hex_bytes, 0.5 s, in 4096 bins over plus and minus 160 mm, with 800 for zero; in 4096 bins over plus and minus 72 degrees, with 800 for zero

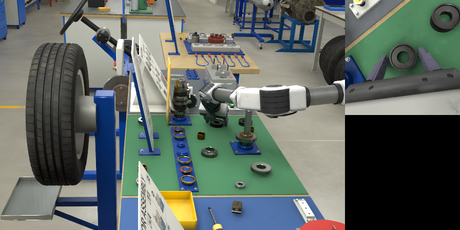R 215 730 1704, 24 78 57, 92 0 -38, 72. Base. Camera 748, 1 38 92, 100 -4 0

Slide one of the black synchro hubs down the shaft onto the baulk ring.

8008008018008008008CC800800800
